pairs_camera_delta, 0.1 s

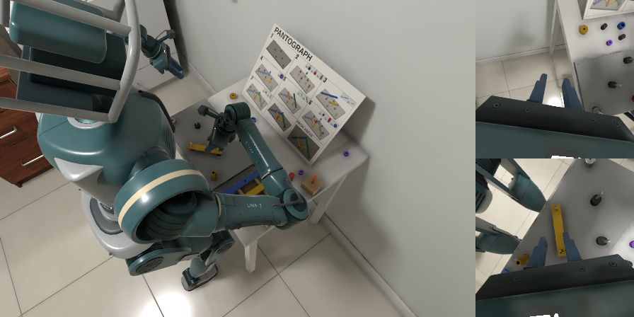R -96 -50 1012, -45 37 81, 17 -86 49, 32. L -224 -334 1143, 52 34 78, 18 85 -49, 31. Base. Camera 928, -4 -50 -87

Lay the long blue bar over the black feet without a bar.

R: position x=+34 y=+33 z=-20 rotation rx=-0.7 ry=-7.6 rz=-12.3 | L: position x=+0 y=+0 z=+0 | base forward=+0 left=+0 turn_left=+0.0
